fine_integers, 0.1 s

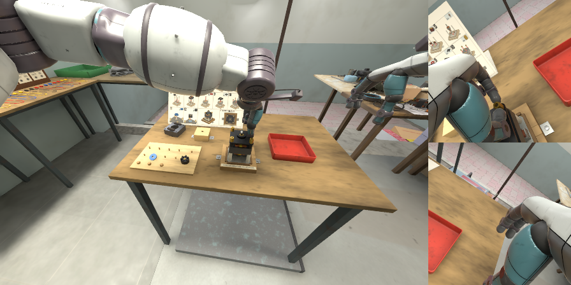R 727 -449 219, -1 0 -100, 100 -5 -1, 90, tips 22 3 153, 34 113 155, 9 113 154. L 726 -90 119, 0 0 -100, -100 7 0, 4, tips 26 -41 133, 27 -75 136, 9 -56 78. Base. Head 4 38. Camera 265 7 419, 79 6 -61, 7 -100 0
72669,-44892,21933,-22749,-21592,114,8976,2159,288,15325,3389,11316,15473,942,11293,15433,72562,-9022,11877,21413,-22982,-20,393,2602,-4087,13315,2672,-7479,13644,893,-5560,7817,0,0,0,745,6608

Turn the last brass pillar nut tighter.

72657,-44896,21944,-22750,-21593,111,9021,2165,252,15323,3385,11354,15470,938,11314,15435,72561,-9004,11884,21426,-22977,-29,1388,2503,-3429,13319,2569,-8145,13534,893,-5549,8644,2,7,0,739,6608
